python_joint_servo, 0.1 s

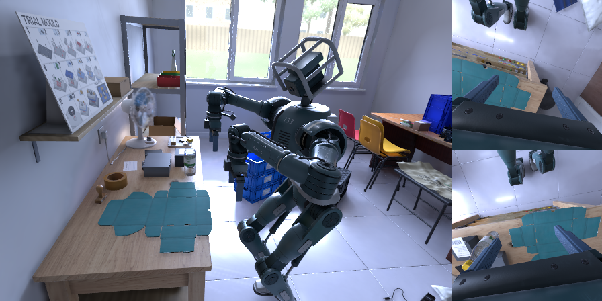R joints 102 29 -85 105 -77 98 -103, 410 -76 270, 0 0 -100, 0 100 0, 110. L joints 94 61 -84 122 97 -97 62, 374 239 219, 0 0 -100, 0 100 0, 110. Torso joints 358. Base. Camera 586 1026 703, -19 -90 -38, -98 19 6
right.servo_j([1.780, 0.505, -1.483, 1.828, -1.344, 1.704, -1.795])
right.gripper.move(0.110)
left.servo_j([1.645, 1.069, -1.464, 2.138, 1.694, -1.697, 1.079])
left.gripper.move(0.110)
torso.move(0.358)
base.move(0.000, 0.000, 0.000)

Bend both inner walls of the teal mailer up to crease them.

base.move(0.022, 0.033, -0.019)
